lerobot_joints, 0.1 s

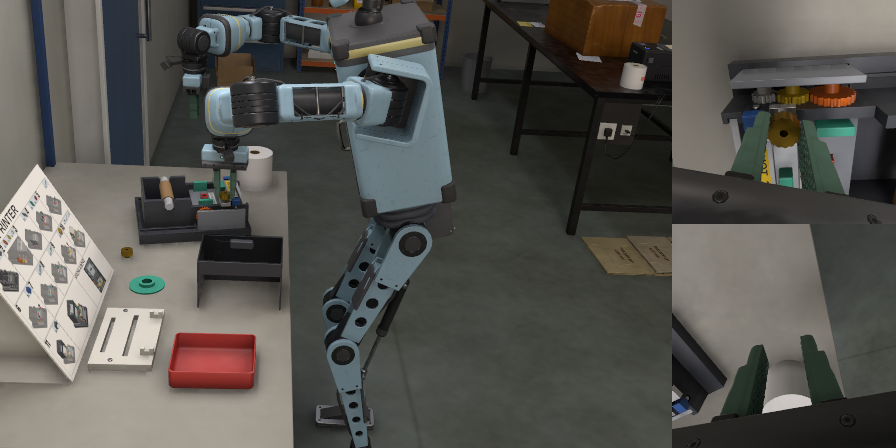R joints 105 41 -91 94 90 -89 56, 506 -219 201, 0 0 -100, -5 -100 0, 30. L joints 113 35 -116 116 87 -68 166, 392 145 115, -1 0 -100, 100 -7 -1, 25. Torso joints 489. Base. Camera 269 2025 959, -8 -90 -44, -100 5 7
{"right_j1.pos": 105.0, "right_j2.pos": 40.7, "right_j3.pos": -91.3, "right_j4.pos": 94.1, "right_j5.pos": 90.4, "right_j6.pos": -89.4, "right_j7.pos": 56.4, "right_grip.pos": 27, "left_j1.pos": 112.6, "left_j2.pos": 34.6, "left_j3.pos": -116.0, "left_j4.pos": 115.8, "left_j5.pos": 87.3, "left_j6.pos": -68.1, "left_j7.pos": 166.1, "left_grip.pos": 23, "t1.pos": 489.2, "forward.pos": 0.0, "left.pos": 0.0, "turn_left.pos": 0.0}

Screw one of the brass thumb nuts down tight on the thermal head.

{"right_j1.pos": 104.7, "right_j2.pos": 40.6, "right_j3.pos": -91.4, "right_j4.pos": 94.0, "right_j5.pos": 90.4, "right_j6.pos": -89.3, "right_j7.pos": 56.3, "right_grip.pos": 27, "left_j1.pos": 113.0, "left_j2.pos": 34.2, "left_j3.pos": -116.9, "left_j4.pos": 115.6, "left_j5.pos": 87.5, "left_j6.pos": -67.4, "left_j7.pos": 159.6, "left_grip.pos": 0, "t1.pos": 490.1, "forward.pos": 0.1, "left.pos": 0.0, "turn_left.pos": 0.0}
